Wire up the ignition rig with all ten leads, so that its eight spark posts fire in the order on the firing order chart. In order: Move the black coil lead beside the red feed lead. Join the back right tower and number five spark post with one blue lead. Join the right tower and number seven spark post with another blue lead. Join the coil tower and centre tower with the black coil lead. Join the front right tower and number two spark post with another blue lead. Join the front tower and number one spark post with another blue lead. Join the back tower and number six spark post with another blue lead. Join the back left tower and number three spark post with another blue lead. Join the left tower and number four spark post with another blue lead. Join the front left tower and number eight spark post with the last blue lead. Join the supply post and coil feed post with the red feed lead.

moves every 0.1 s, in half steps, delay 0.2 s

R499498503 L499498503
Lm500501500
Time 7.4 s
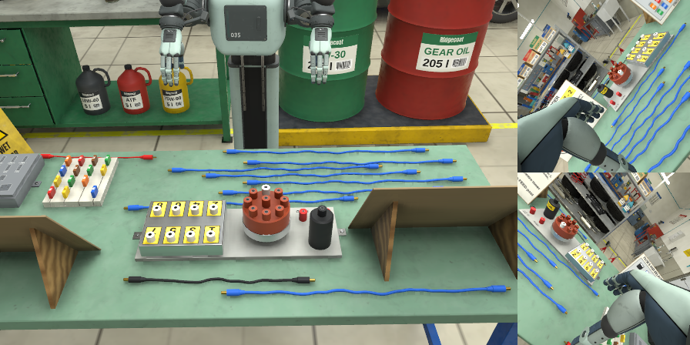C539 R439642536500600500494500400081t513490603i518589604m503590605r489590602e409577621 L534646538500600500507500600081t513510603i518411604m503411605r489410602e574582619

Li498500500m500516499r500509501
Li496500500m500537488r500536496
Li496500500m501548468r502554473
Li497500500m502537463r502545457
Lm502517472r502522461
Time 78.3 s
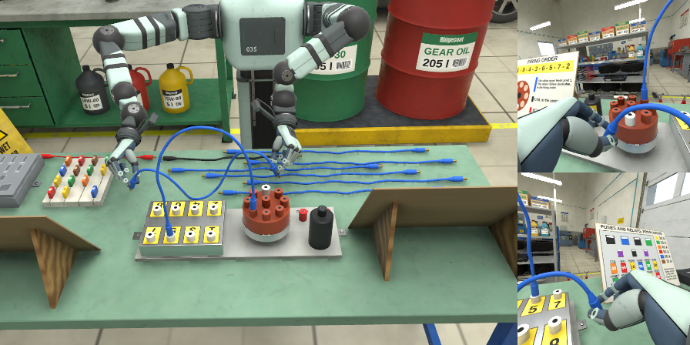C539 R414684468543562435428480433004t513527605i513550606m506538553r492536547e384637578 L502680478454567441431515571003t510470604i513448605m505462552r491463547e555617550

R540502419499524474500t503514495i503485495 L444458444497476524500
R538504424501520480500t503517494i503483493 L461476444497478521500
R538504431500514486500t503518493i503481492 L475492444498480518500t503489497
R532504443499508491500t503520492i503479491 L492510448498486516500t503487496i502514495
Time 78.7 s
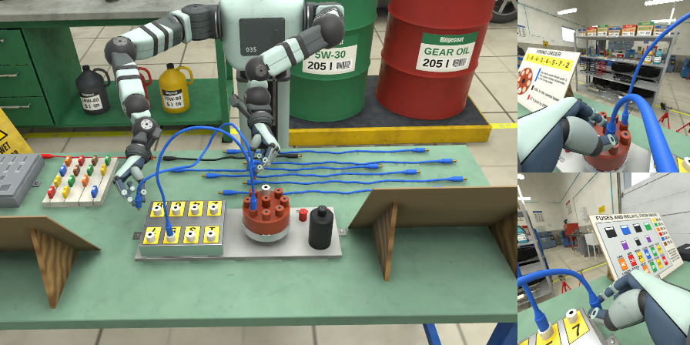C539 R420685452543555428417494445004t513528604i514550606m506538553r492536547e394639566 L490672466455558432419505559003t512470604i513448606m505462552r491463547e542620549

R526506456t503523490i503477489 L500518457498490511500t502485495i502516494
R517504475t503519493i499480491 L504516473497494507500t502482494i503518493
R511502491t504516494i501482492 L503508491t502480492i503520492
Rt503510497i500489496 L503500501498498501500t501487495i502514495
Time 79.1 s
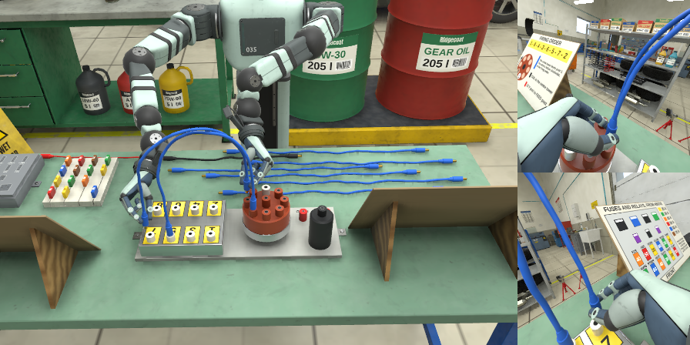C539 R426687440543552426414499449003t512528604i515549606m506538553r492536547e409643555 L488675455456553427413497550002t513470605i513448606m505462552r491463547e530628550

R502498503t503510497 Lt501490496i501512496
hold
hold
Li501511496
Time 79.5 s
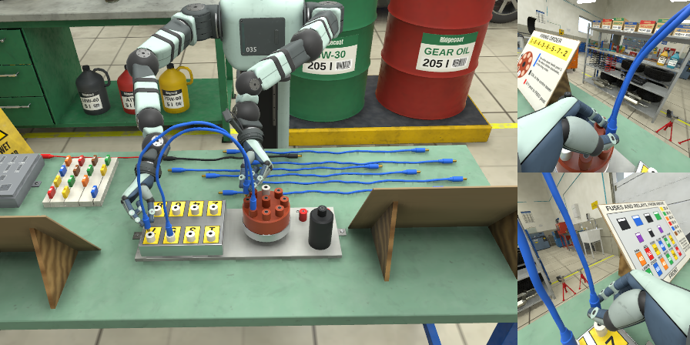C539 R426687439543552426414498449004t514527604i514549606m506538553r492536547e412644554 L488676454457552427413497549003t513471604i514448606m505462552r491463547e528630551

L505498504
L505498504
R502496506 L505498504
L505498504
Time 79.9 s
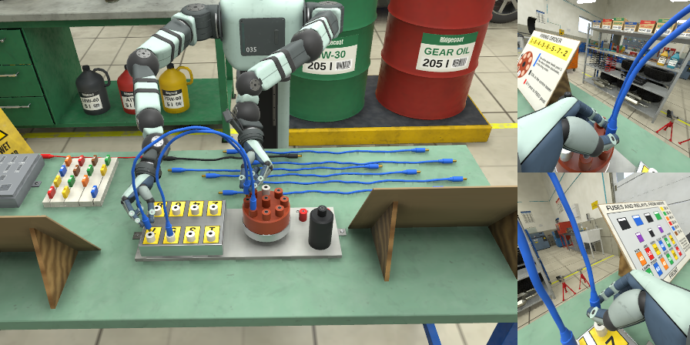C539 R426687439543552426414498449004t515527604i513549606m506538553r492536547e412644554 L488676454457552427413497549003t513471604i513448605m505462552r491463547e528630551

hold
hold
Rt500511496
hold
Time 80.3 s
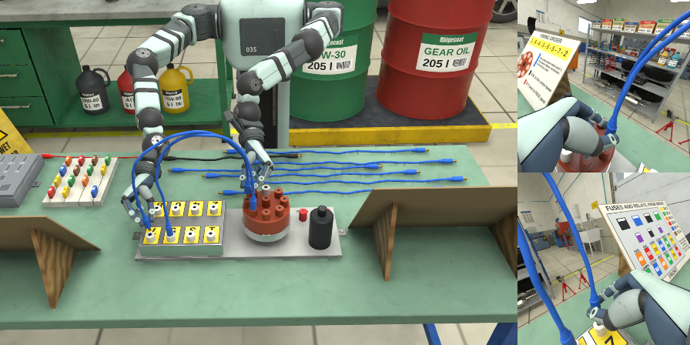C539 R426687439542552426414498449004t515527604i513549606m506538553r492536547e412644554 L489676454457552427413497549003t513471604i513448605m505462552r491463547e529630550

hold
R501504502 L504502502t500489497
R501510502t499511497 L503508501
R502514503 L503514501
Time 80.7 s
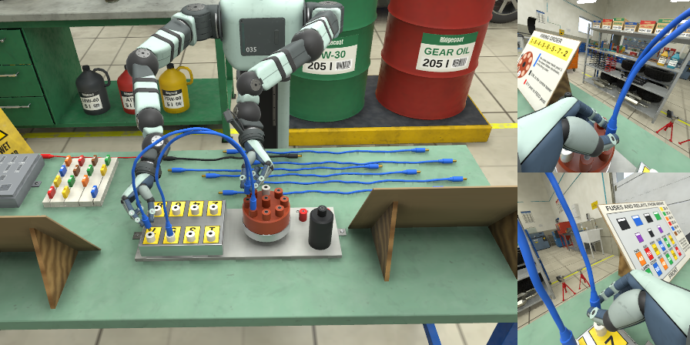C539 R426687439542552426414498449004t515527604i513549606m506538553r492536547e412644554 L489676454457552426413497549003t513471604i513448605m505462552r491463547e529630550

R502514503499500503500 L502514503498500497500
R505512504499500510500 L502512506491500494500
R508508504500502514500 L501512509487500492500
R507506503499500510500 L502512506491500494500t500486495i502513495
